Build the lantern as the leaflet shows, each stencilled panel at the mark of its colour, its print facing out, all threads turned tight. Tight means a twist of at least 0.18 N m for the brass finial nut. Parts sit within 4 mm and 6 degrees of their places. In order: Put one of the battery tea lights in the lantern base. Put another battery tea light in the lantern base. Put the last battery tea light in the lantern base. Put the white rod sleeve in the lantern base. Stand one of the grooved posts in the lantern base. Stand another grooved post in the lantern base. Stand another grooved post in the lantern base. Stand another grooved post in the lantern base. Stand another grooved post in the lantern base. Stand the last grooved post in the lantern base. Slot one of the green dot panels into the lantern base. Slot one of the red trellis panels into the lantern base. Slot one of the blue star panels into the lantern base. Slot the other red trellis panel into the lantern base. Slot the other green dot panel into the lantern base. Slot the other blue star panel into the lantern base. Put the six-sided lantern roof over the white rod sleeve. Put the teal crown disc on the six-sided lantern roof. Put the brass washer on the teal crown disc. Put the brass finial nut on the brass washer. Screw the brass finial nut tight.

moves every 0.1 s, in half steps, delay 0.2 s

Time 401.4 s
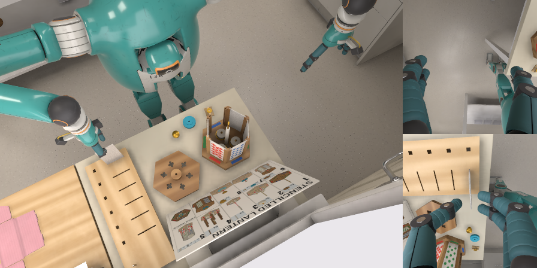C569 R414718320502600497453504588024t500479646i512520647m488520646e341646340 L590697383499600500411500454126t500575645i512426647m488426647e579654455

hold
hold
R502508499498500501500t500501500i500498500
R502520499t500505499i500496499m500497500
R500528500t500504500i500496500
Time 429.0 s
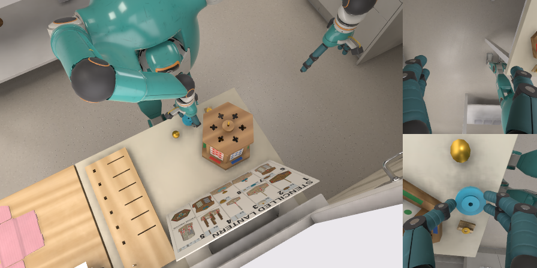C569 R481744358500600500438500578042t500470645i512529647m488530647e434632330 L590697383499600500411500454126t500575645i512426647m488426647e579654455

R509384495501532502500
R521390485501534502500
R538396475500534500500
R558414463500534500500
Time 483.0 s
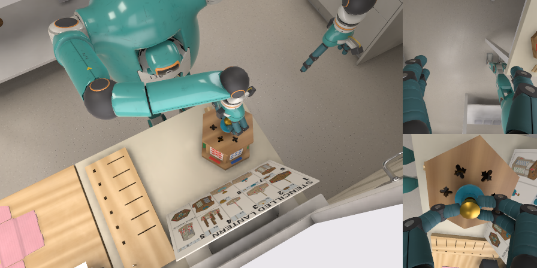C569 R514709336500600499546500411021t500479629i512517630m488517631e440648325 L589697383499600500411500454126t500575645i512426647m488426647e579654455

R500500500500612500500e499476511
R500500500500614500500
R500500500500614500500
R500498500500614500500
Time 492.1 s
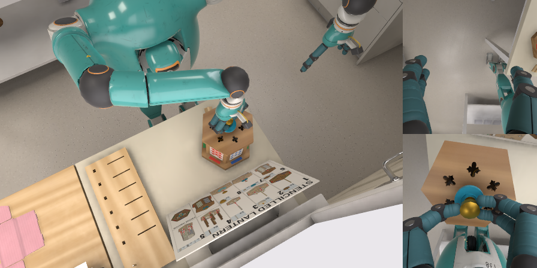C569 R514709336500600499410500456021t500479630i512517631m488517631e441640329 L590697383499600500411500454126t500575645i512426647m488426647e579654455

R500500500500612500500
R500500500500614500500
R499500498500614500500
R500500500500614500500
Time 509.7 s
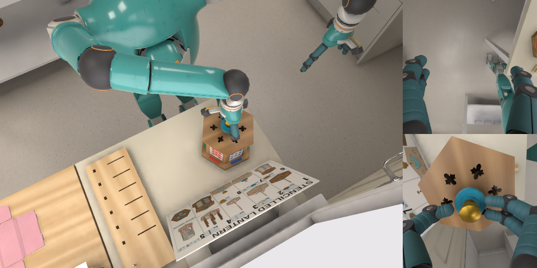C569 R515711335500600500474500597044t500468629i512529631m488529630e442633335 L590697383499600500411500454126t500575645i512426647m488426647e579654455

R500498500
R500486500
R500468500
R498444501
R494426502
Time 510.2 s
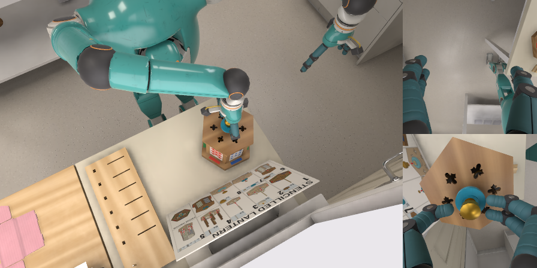C569 R515707335500600500474500597045t500468630i512530631m488530630e442632335 L590697383499600500411500454126t500575645i512426647m488426647e579654455

R482416503
R466418506
R453438510
R445464513
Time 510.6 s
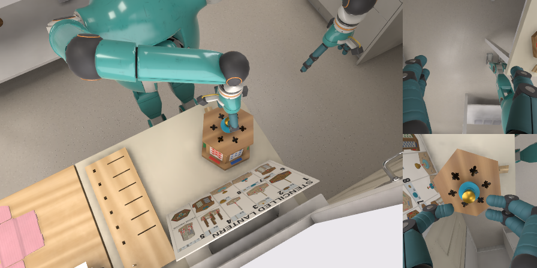C569 R510690336500600500474500597045t500468630i512530631m488530630e436624337 L590697383499600500411500454126t500575645i512426647m488426647e579654455

R453484510
R466494506
R484498503
R496500501
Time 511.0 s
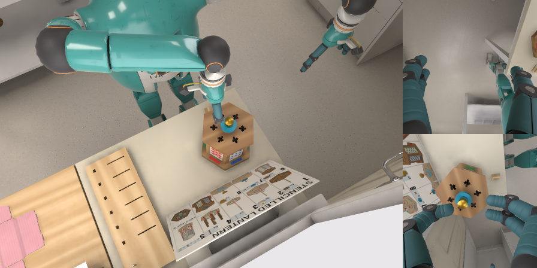C569 R501685338500600499474501597045t500468630i512530631m488530630e427619336 L589697383499600500411500454126t500575645i512426647m488426647e579654455

hold
hold
hold
hold
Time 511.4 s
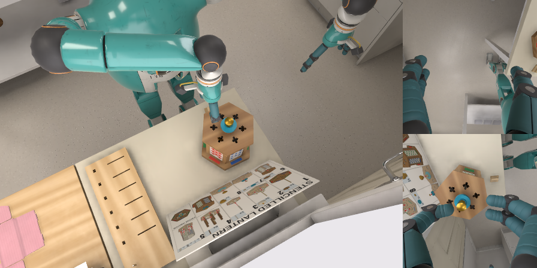C569 R500685339500600499474500597045t500468630i512530631m488530630e425619336 L590697383499600500411500454126t500575645i512426647m488426647e579654455

hold
hold
hold
hold
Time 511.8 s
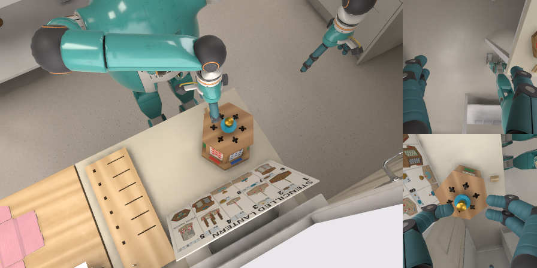C569 R500685339500600500474500597045t500468630i512530631m488530630e425619336 L590697383499600500411500454126t500575645i512426647m488426647e579654455

done
